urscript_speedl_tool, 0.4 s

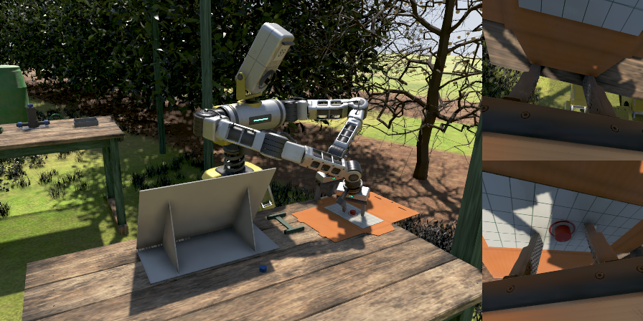R 437 627 1280, 22 90 37, -86 0 51, 59. L 354 632 1425, -12 97 21, -87 0 -50, 60. Base. Camera 647, 0 32 95, 100 -1 0

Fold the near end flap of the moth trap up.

speedl(in_tool([0.000, 0.000, 0.000, 0.00, 0.00, 0.00]), a=5) # right
rq_move(117) # right
speedl(in_tool([0.011, 0.000, -0.034, 0.00, 0.00, 0.00]), a=5) # left
rq_move(116) # left
set_base([0.000, 0.000, 0.000])
